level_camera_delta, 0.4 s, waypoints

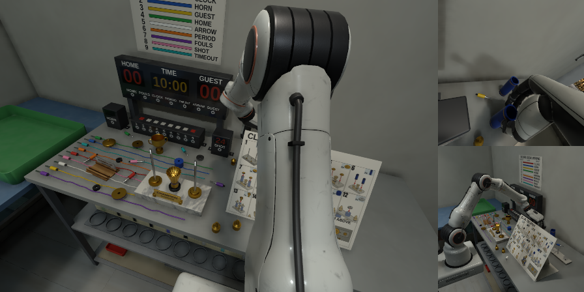R 190 529 683, 0 100 0, 91 0 42, 33, tips 22 39 176, 34 93 178, 9 93 178, -14 57 88, -30 57 79. Base. Camera 634, 5 62 78, 100 -8 0

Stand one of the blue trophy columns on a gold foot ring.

R499432500499499500485t502524493i498487496m500488496r500501494l500501496
